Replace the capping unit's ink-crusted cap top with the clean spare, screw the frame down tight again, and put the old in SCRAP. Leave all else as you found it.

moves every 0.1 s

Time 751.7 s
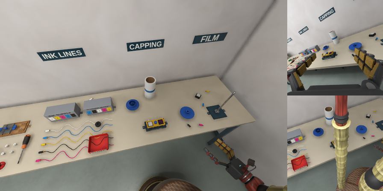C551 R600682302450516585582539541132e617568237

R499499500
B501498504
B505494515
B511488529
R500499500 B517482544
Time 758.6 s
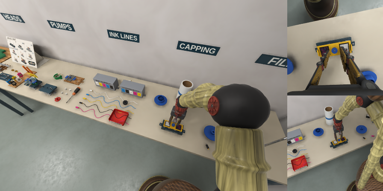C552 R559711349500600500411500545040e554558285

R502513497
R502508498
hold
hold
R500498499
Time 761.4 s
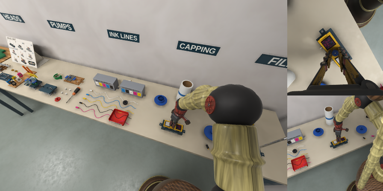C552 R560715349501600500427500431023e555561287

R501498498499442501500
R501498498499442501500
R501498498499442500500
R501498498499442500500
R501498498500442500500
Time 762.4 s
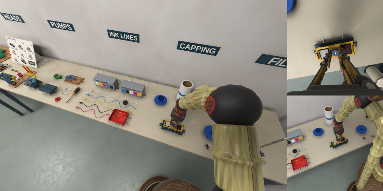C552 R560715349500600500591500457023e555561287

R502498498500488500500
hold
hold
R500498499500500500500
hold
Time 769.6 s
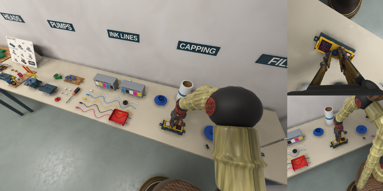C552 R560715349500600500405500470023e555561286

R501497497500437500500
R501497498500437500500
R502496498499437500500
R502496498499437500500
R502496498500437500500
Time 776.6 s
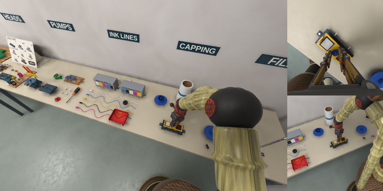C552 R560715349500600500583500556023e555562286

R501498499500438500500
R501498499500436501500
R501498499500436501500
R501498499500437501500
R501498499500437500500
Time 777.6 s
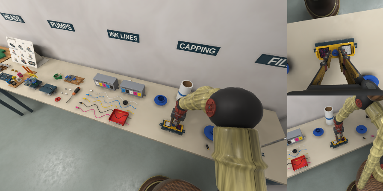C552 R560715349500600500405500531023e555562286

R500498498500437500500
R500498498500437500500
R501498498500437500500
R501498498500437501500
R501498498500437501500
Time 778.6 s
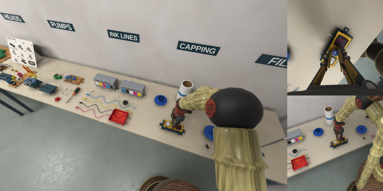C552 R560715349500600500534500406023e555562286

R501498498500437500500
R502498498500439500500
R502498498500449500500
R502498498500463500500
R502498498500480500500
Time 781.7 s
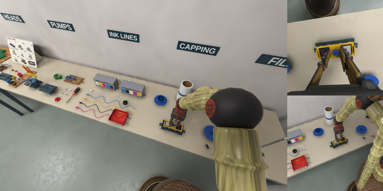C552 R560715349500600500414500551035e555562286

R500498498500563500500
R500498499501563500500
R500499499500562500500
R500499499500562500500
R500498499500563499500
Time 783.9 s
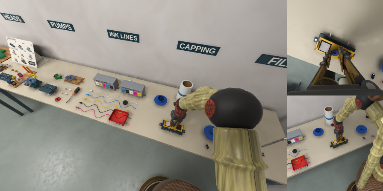C552 R560715349500600500599500515024e555562286

R502498499
hold
R502498499500497500495
R502498499501487500500
R502498499501474500500
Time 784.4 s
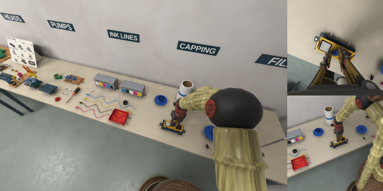C552 R560715349500600500598500522024e555562286

R502498499500458500500
R502498500500445500500
R502498500500438500500
R502498500501436500500
R501498500501436500500
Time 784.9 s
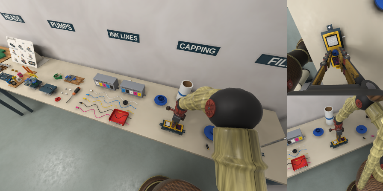C552 R560715349500600500541500591023e555562286

R501497500500436500500
R501497500500436500500
R501497499500436501500
R501497499500436501500
R501497499500437500500
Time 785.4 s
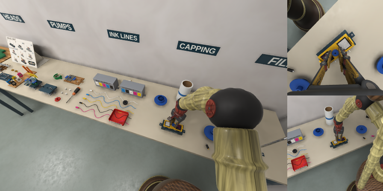C552 R560715349500600500436500577023e555562286

R501497499501437500500
R501497499500437501500
R501497499500437501500
R501497498500437500500
R501497498500437500500
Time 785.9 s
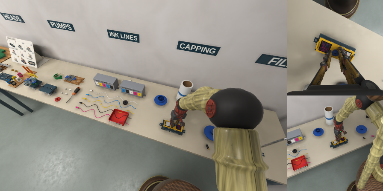C552 R560715349500600500401500487023e555562285

R501497498500437500500
R501497498500437500500
R501497498500437500500
R501497498500437500500
R502497498500437500500
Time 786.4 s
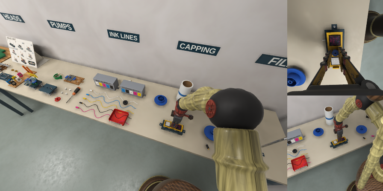C552 R560715349500600500478500402023e555562285

R502497498500437500500
R502496498500437500500
R502496498500437499500
R502496498500439500500
R502496498500449500500
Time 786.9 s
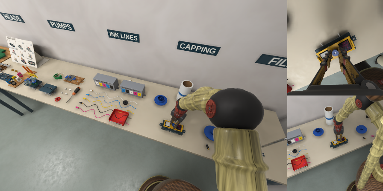C552 R560715349500600500578500437023e555562285

R502496499500462500500
R502496499501479499500
hold
hold
R500498499500500500500
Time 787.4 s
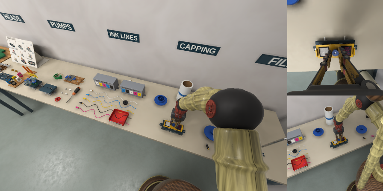C552 R560715349500600500595500468023e555562285

hold
hold
hold
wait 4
R500498499500500500511
R501497499500502500500
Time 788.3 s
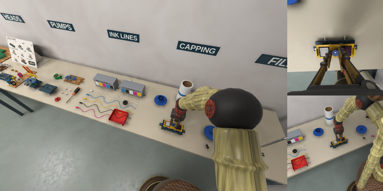C552 R559715349500600500595500468023e554562286

R502497499500506500500
R502496499500515500500
R502496499500525500500
R501498498500541500500
R500499498500554499500
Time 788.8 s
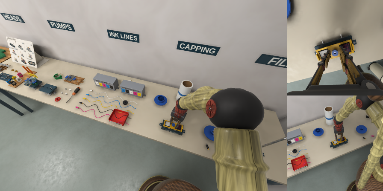C552 R560714349500600500583500444035e555562285

R500499498500561499500
R500499499500562499500
R501499499501563500500
R500498499501563500500
R500498498500563500500
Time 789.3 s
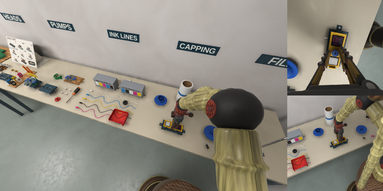C552 R560715349500600500479500402035e555562285

R500498499500563500500
R501499499500563499500
R501498499500563499500
R500498498500562500500
R500498499500562500500
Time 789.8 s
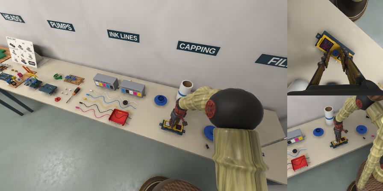C552 R560714349500600500403500476035e554562285

R500498498500563500500
R500498499500563500500
R500498499500563500500
R501499499500563500500
R501499499500563499500
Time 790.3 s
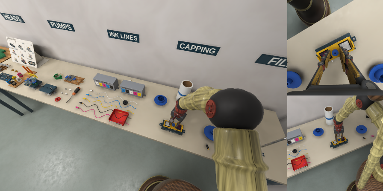C552 R560715349500600500435500576035e555562285

R500498498500563499500
R500498499501562499500
R500498498501562500500
R500499498500563500500
R500498499500563500500
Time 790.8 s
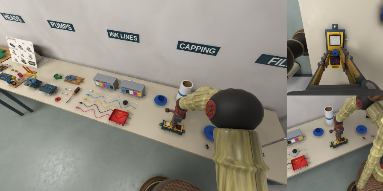C552 R560715349500600500540500592035e555562285

R500498499500563500500
R500498499500561499500
R501499498500550499500
R500499499501537500500
R500498499501520500500
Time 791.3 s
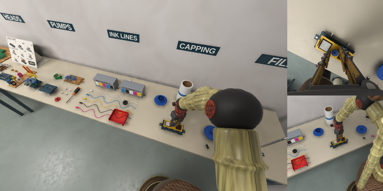C552 R560715349500600500598500522035e555562285

R500498499500508500500
hold
hold
R501498499500499500486
hold
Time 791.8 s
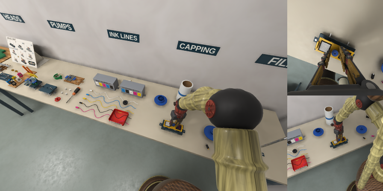C552 R560715349500600500599500515035e555562285

hold
hold
hold
hold
hold
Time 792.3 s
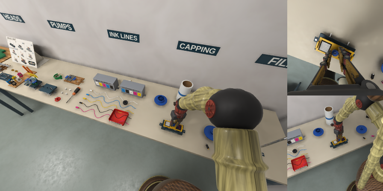C552 R560715349500600499599500515024e555562285

hold
R501498499501498500500
R501498499501488500495
R501498499500474500500
R501498499500457500500
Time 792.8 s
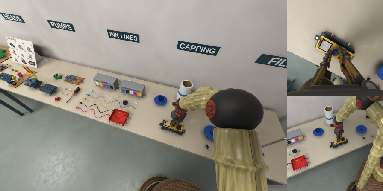C552 R560715349500600500595500532024e555562285

R501498499500445500500
R501497499501438500500
R501497499500437500500
R501497499500436501500
R501497499500436501500
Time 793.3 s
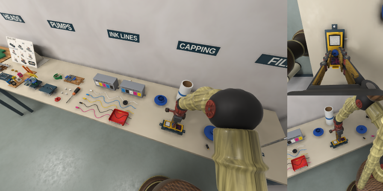C552 R560715349500600500520500598024e555562285

R501497499500437500500
R501497498500437500500
R501497498500437500500
R501497498500437500500
R501497498500437501500
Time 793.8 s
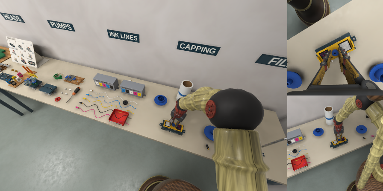C552 R560715349500600500428500569024e555562285

R501497498500437501500
R501497498500437500500
R501497498500436500500
R502497498500436500500
R502497498500437500500
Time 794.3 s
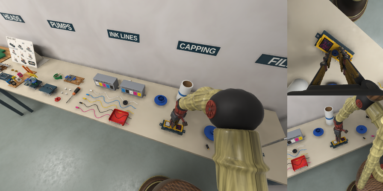C552 R560715349500600500411500455024e555562285

R502497498500437500500
R502496498500437500500
R502496498500437500500
R502496498500437499500
R502496499500437499500
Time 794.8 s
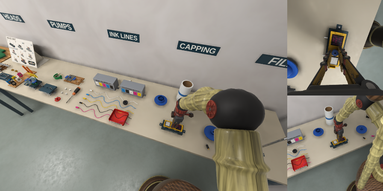C552 R560715348499600500501500400024e555562284

R502495499500437500500
R502496499500437500500
R501497499500439500500
R501498499500449499500
R501498499500462500500
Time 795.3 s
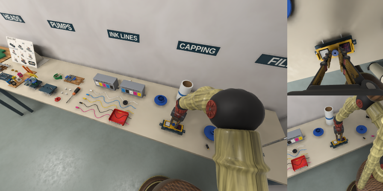C552 R560714349500600500587500451024e555562285

R501498499501479500500
hold
hold
R501498499
R501498499500501500511
R501498499500502500500
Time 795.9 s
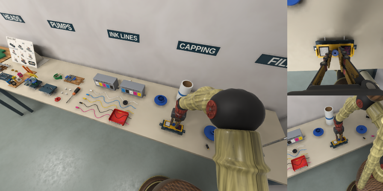C552 R560714349500600500595500468024e555561285

R501498499500506500500
R501498499500514500500
R501498498500524499500
R500499498500538499500
R500499498500550500500
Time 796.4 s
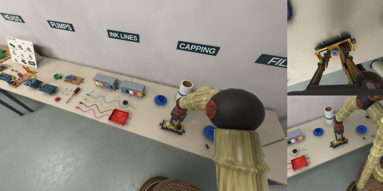C552 R560714349500600500573500432035e554561285

R500499499500557500500
R500499499500558500500
R500499499500558499500
R500499498500558499500
R500499499500558499500
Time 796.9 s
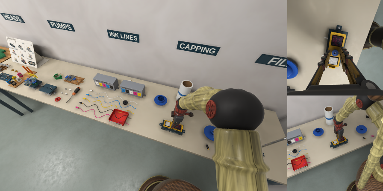C552 R560714349500600500480500402035e554562285

R500499499501558500500
R501499499501558500500
R501499498500558500500
R500499498500558500500
R500499499500557500500
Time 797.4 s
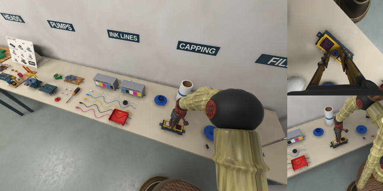C552 R560714349500600500406500467035e555562285

R500498499500547500500
R501498499500534500500
R501498499500519500500
hold
hold
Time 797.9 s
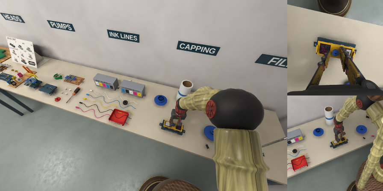C552 R560714349500600500400500509035e555562285

hold
R500498498500499500485
hold
hold
hold
hold
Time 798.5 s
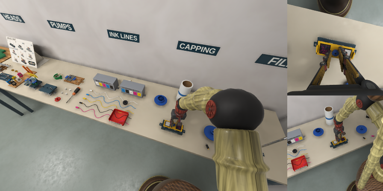C552 R560714349500600500400500508024e555562285

hold
hold
hold
R500499499500494500496
R500498499500483500500
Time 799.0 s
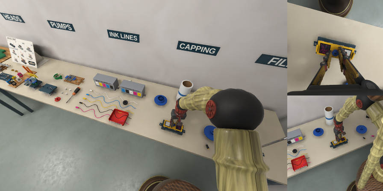C552 R560714349500600500400500502023e555562285

R500498499501468500500
R500498499501454500500
R500498498500446500500
R500498498500443500500
R500498499500442500500
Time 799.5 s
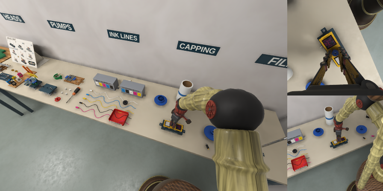C552 R560714349500600500433500426023e554562285

R501498499500441500500
R501497498500441500500
R500497498500442501500
R501497498500442500500
R501498498500441500500
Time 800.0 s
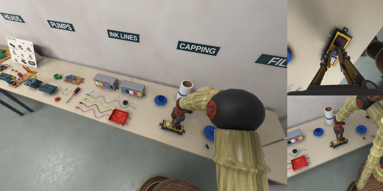C552 R560714349500600500530500405024e555561284

R500498498500441500500
R500498498500442500500
R501498498500448500500
R501498498500459500500
R501498498500474500500
